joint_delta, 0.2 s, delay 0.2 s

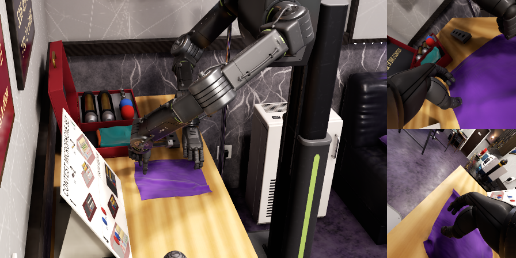R joints 40 19 -91 97 47 -43 -11, 302 99 30, -1 1 -100, -2 100 1, 36, tips 12 15 104, 20 64 105, 5 64 105, -8 34 55, -18 33 50. L joints 69 33 -116 77 128 -28 -77, 471 101 29, 0 0 -100, -2 100 0, 36, tips 12 -15 104, 20 -64 106, 5 -64 106, -9 -34 55, -18 -33 50. Torso joints 845. Base. Camera 612 1489 911, -18 -86 -47, -98 19 3

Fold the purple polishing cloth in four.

R505443494456491497519506t500497500i500503500m500503500r500500500l500500500 L486536527486513464451506t500503500i500497500m500497500r500500500l500500500 B500500500
